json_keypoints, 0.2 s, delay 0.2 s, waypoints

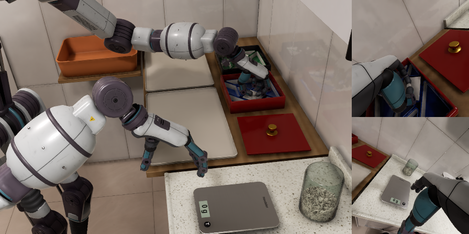R 597 -122 204, 0 0 -100, 97 26 0, 119, tips 21 -14 152, 30 130 154, 6 130 154. L 684 520 36, 0 0 -100, -97 -24 0, 2, tips 25 -41 133, 27 -72 135, 9 -55 83. Base. Camera 899 -774 864, -32 75 -58, 93 36 -6
{"right": {"points": [597.1, -121.5, 323.6, 529.9, -139.8, 203.7, 664.1, -103.4, 203.6], "thumb": [21.3, -13.6, 151.9], "index": [29.9, 129.6, 153.6], "middle": [5.8, 130.3, 154.5]}, "left": {"points": [683.5, 521.0, 156.1, 672.9, 517.9, 36.1, 694.3, 523.1, 36.1], "thumb": [24.6, -41.1, 133.3], "index": [26.9, -72.2, 135.5], "middle": [8.6, -54.7, 82.5]}, "base": [0.0, 0.0, 0.000]}

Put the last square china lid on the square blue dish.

{"right": {"points": [597.1, -121.6, 323.8, 530.0, -139.9, 203.9, 664.1, -103.5, 203.8], "thumb": [21.2, -13.5, 151.9], "index": [30.0, 129.5, 153.6], "middle": [5.7, 130.2, 154.5]}, "left": {"points": [684.9, 520.4, 153.7, 675.3, 517.4, 33.7, 694.7, 522.2, 33.7], "thumb": [25.1, -43.9, 132.2], "index": [27.2, -69.2, 134.2], "middle": [8.7, -54.7, 82.7]}, "base": [-0.1, 0.1, 0.000]}
